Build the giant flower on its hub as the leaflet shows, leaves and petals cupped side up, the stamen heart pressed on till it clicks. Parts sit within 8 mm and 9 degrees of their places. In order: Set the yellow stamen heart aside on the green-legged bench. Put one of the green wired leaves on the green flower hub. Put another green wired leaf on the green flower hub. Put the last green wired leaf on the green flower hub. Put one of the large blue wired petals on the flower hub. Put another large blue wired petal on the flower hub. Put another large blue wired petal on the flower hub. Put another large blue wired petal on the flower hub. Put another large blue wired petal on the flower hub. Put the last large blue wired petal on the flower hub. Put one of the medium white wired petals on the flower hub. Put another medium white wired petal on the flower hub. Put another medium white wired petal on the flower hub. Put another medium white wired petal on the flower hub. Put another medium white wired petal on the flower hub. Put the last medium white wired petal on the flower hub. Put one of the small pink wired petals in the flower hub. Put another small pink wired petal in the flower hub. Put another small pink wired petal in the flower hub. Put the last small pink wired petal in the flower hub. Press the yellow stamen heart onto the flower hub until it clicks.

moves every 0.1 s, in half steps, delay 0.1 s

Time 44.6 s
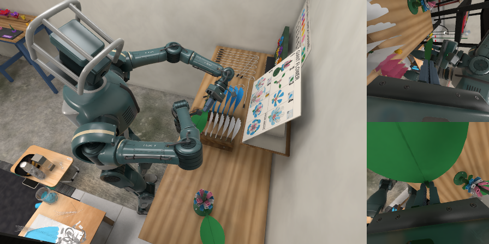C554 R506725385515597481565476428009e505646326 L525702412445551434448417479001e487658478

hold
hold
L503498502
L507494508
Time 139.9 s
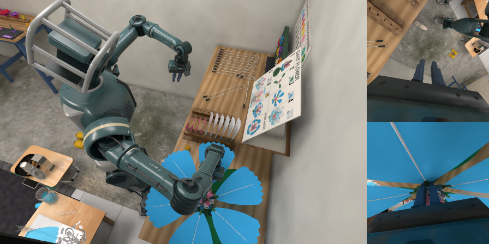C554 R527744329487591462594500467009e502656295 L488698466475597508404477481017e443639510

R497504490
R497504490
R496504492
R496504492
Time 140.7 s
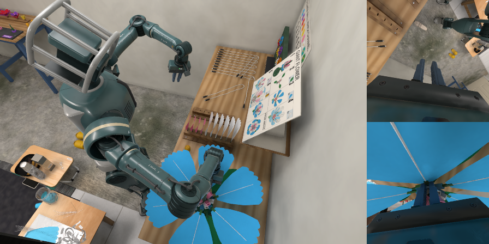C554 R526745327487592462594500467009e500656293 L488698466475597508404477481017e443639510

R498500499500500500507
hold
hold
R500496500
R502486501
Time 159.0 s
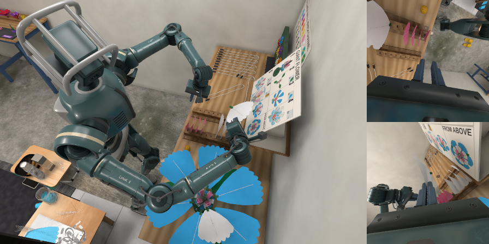C554 R556675370520537591547577458001e475668294 L513698421482597519407477528017e494638481

B499502424
B499502427
B499502432
B499502438
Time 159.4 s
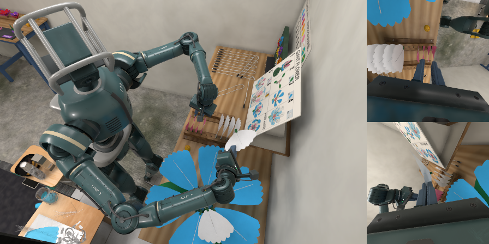C554 R547675338540537584537577448001e452668282 L517698397487597522416477548017e512638459

B499502444
B499502452
B499501461
B499501471
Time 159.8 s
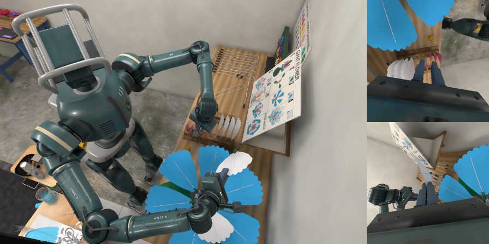C554 R537675318553537577528577443001e434668277 L516698381490597524424477561017e521638443

B500500481
B500500491
hold
hold
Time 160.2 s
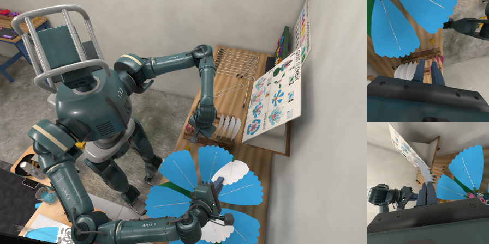C554 R534675313555537575526577442001e430668276 L516698377491597524426477564017e523638439

hold
hold
hold
Re504512505
Re507528513
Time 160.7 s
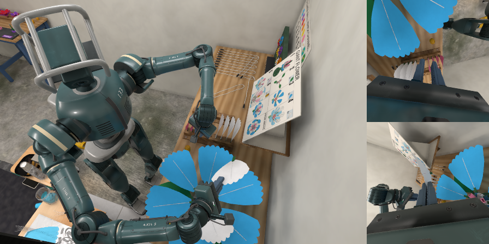C554 R534675313555537575526577442001e430669277 L516698377491597524426477563017e523638439

R500500500e508538519
Re511538521
R501498498e513536525
Re515536529
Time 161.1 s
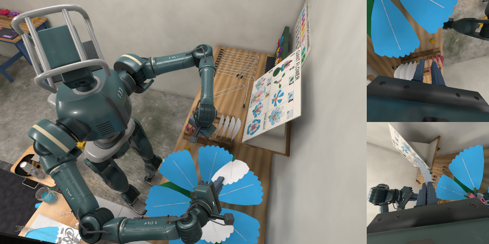C554 R534675313555537575526577442001e433677282 L516698377491597524426477563017e523638439

Re516536532
R500500500e514530531
R501498498e514526534
R501498498500502497500e520530540
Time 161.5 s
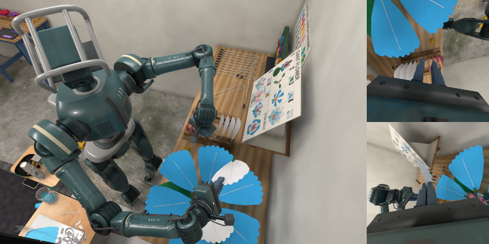C554 R534675313555537575526577442001e436684289 L516698377491597524426477563017e523638439

Re521528541
R500500500e523520543
R501500498e522512540
Re513506523
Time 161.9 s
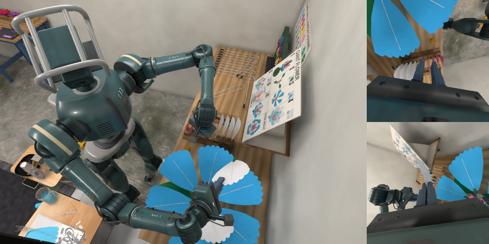C554 R534675313555537575527577442001e441689298 L516698377491597524426477563017e523638439

R500500500
hold
hold
hold
R494504495500504503500
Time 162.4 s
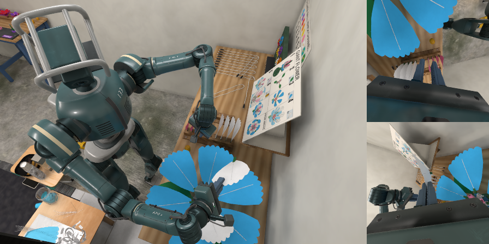C554 R534675313555537575527577442001e441689299 L516698377491597524426477563017e523638439

R484510488504508505500
R470520477507514508500
R457530464509522512500
R435542453511532516500e430568492
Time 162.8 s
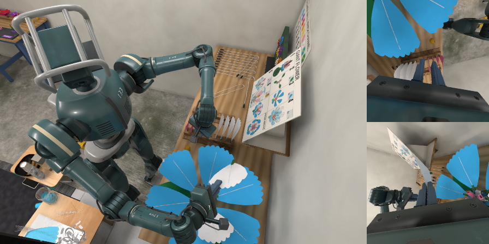C554 R529678310560537571518580443001e434697297 L516698377491597524426477563017e523638439

R420550446513540520500e414576497
R410554443513544523500e402572500
R406556445513546523500e395562505
R402556447513548523500e393554511
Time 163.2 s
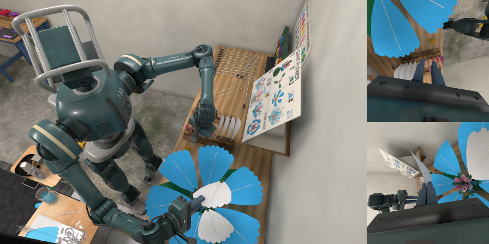C554 R511689298574542553488585449001e413712297 L516698377491597524426477563017e523638439

R403554453513546523500e398546518
R407554466513542523500e406538524
R415554483513538523500e416530531
R433550499513528520500e433524534
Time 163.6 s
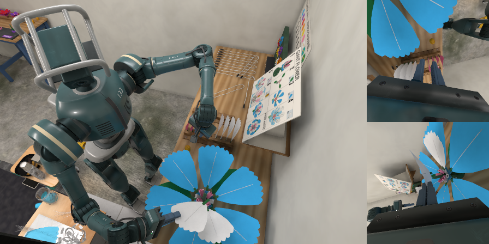C554 R490701289580551531459585467001e392721302 L516698377491597524426477563017e523638439

R451544511511520516500
R476534515507512510500
R495522514
R501512508502500501500
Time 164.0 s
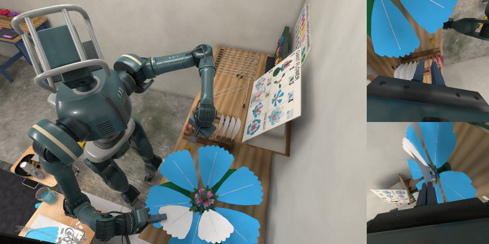C554 R481710291579557524447582479001e384724308 L516698377491597524426477563017e523638439

hold
hold
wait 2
R501502498
R501504498500500497500
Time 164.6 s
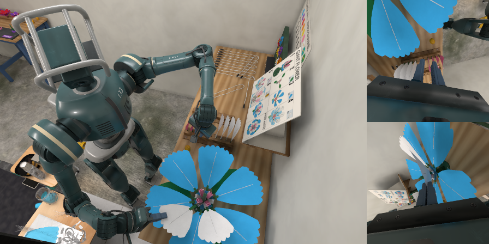C554 R481711292579557524447582479001e384724308 L516698377491597524426477563017e523638439

R503506500
R505506504
R506506505
R506508505
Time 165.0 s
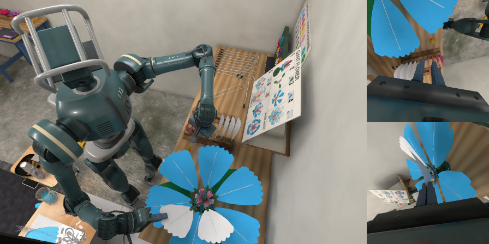C554 R482712292579556524448583479001e384725310 L516698377491597524426477563017e523638439

R505508506
R504506505
R505506504
R506506505
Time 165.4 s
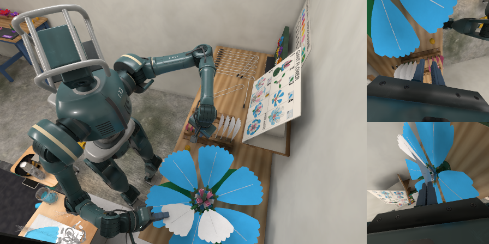C554 R483714293579556524448583479001e384725311 L516698377491597524426477563017e523638439

R506506505
R506508505
R506508505
R505508504
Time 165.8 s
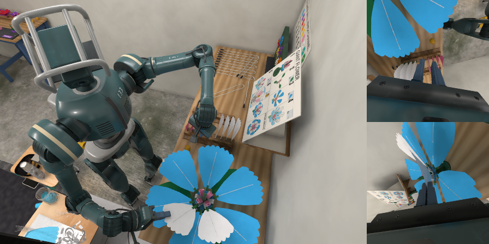C554 R485715294579556524448583479001e385725312 L516698377491597524426477563017e523638439

R505508504
R505508504501500498500
R505510504
R505508504
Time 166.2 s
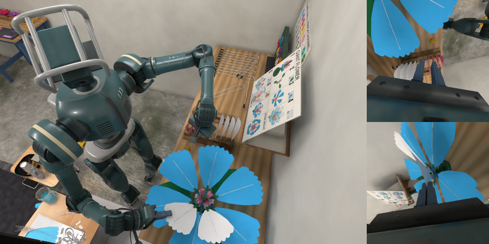C554 R486717295580555524449583480001e385726313 L516698377491597524426477563017e523638439

R505508504500500500500
R504508505
R502506504
R502504501
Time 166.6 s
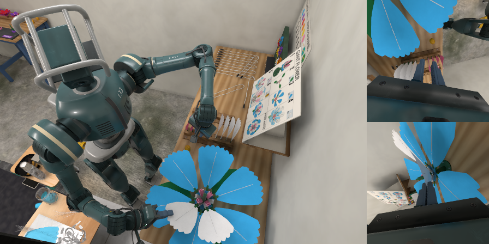C554 R487719296580555525449584480001e385726314 L516698377491597524426477563017e523638439

hold
hold
R500502500500500500516
hold
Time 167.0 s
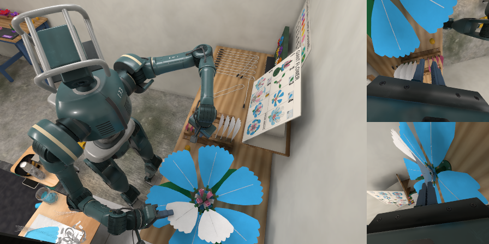C554 R487719296580554525449584480006e384726314 L516698377491597524426477563017e523638439

hold
hold
R496496499
R486490495
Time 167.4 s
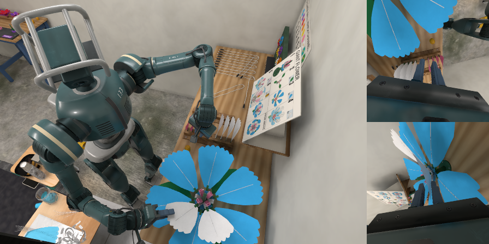C554 R486719296580554525449584480017e384726314 L516698377491597524426477563017e523638439

R476484492
R467476490
R470474490
R485472491500498503500
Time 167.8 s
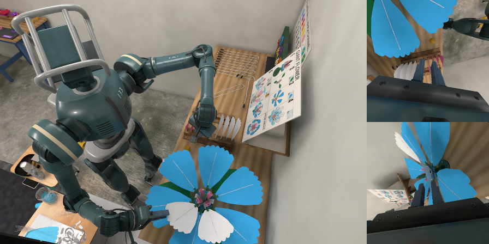C554 R480714294580554524449584480017e381725312 L516698377491597524426477563017e523638439

R507470490498496506503
R530466488497496508500e554484459
R556466490496494512500e581474451
R582468492495492516500e601460447
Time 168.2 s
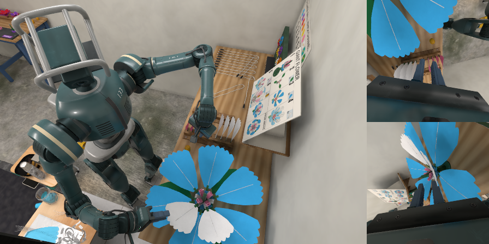C554 R486707292576560526445580476020e392722303 L516698377491597524426477563017e523638439

R599476496493492520500e614448454
R610484501493494522500e621442467
R613484504492496524500e620432479
R609482506490496523500e614422489
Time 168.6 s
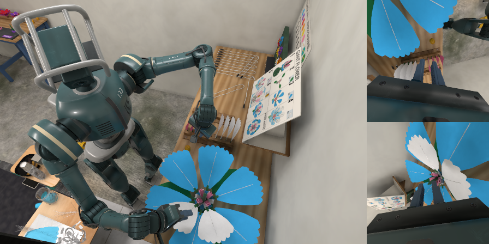C554 R510703291563573526433568470020e418708295 L516698377491597524426477563017e523638439

R598482507489498524500e604418499
R590484508487500523500
R577486509488502519500
R560488508491502515500
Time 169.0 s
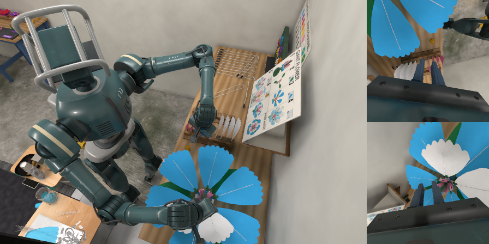C554 R529699293549585520423553464020e439690296 L516698377491597524426477563017e523638439

R542492507493502510500
R526496505495502506500
R512498501
hold
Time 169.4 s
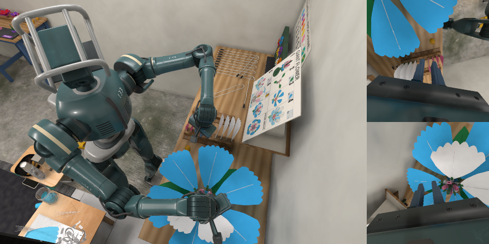C554 R535697294544588516419547463020e445682298 L516698377491597524426477563017e523638439

R502500501
hold
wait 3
Re494492485
R499500502500498500500e487480467
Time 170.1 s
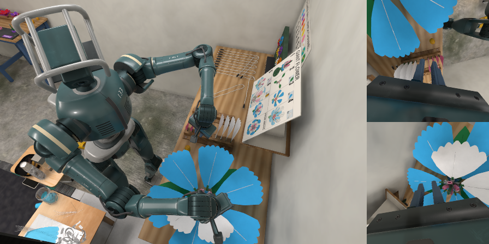C554 R536697294544588516420547463020e445681297 L516698377491597524426477563017e523638439

R499500502e484474462
Re484470462
Re484468465
R500502500e484466468
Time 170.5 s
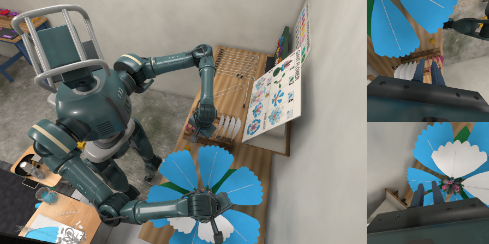C554 R536697294544588516420547463020e441675289 L516698377491597524426477563017e523638439

R499502502e488462470
Re490460474
R499500502e493456477
Re493456480
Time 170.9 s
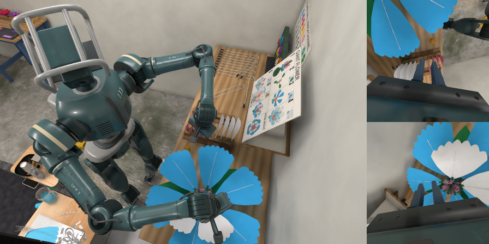C554 R536697294544588516420547463020e438666283 L516698377491597524426477563017e523638439

Re495458486
R499500502499498502500e493456490
R499502502e496440489
Re496446492
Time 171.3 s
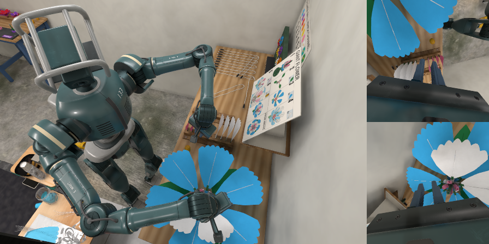C554 R536697294544588516420547462020e437656280 L516698377491597524426477563017e523638439

R499504502502500501500e498456499 Le500502500
Re497456500
Re502456504
R500500500
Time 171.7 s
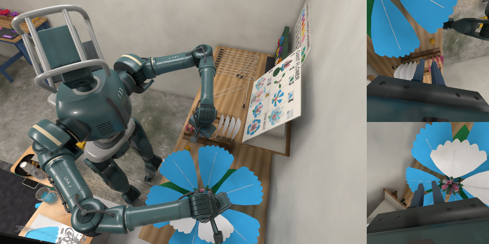C554 R536697294544588516420547463020e437646280 L516698377491597524426477563017e523638439

hold
hold
hold
B501500502
